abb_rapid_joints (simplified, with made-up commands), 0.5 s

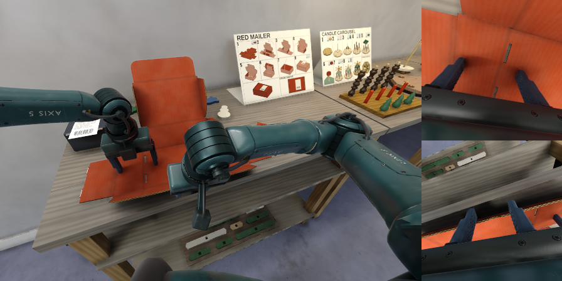R joints 73 30 -76 131 -120 100 -86, 366 -52 47, 36 10 -93, -4 99 10, 56. L joints 107 20 -119 88 -78 66 -116, 516 83 16, 12 0 -99, 3 -100 0, 90. Torso joints 272. Base. Camera 109 -24 410, 74 -21 -64, -28 -96 0
T_ROB_R: MoveAbsJ [73.4,29.6,-76.3,131.2,-119.7,99.8,-86.5], v10, fine, tool0;
T_ROB_R: g_MoveTo 55.8;
T_ROB_L: MoveAbsJ [106.9,20.0,-118.8,87.6,-78.3,65.7,-115.8], v10, fine, tool0;
T_ROB_L: g_MoveTo 89.6;
Set_torso [271.7];
Set_base [0.0,0.0,0.0];

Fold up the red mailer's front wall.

T_ROB_R: MoveAbsJ [78.0,27.5,-70.9,109.7,-107.2,97.6,-103.6], v200, fine, tool0;
T_ROB_R: g_MoveTo 56.2;
T_ROB_L: MoveAbsJ [105.2,19.8,-119.4,87.8,-78.3,65.0,-117.5], v30, fine, tool0;
Set_torso [270.6];
Set_base [0.1,0.0,0.0];
